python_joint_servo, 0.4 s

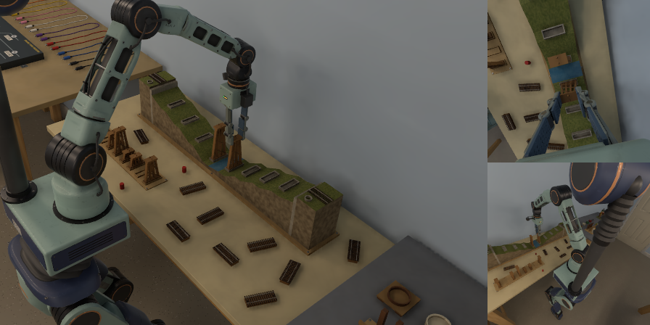R joints -14 31 -15 94 9 56 -95, 552 22 154, 0 0 -100, 100 0 0, 34. Torso joints 337. Base. Camera -370 -1013 1112, 54 58 -61, 76 -65 6
arm.servo_j([-0.242, 0.549, -0.269, 1.637, 0.164, 0.974, -1.657])
arm.gripper.move(0.034)
torso.move(0.337)
base.move(0.000, 0.000, 0.000)

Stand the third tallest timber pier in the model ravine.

arm.servo_j([-0.242, 0.550, -0.269, 1.639, 0.165, 0.971, -1.658])
arm.gripper.move(0.054)
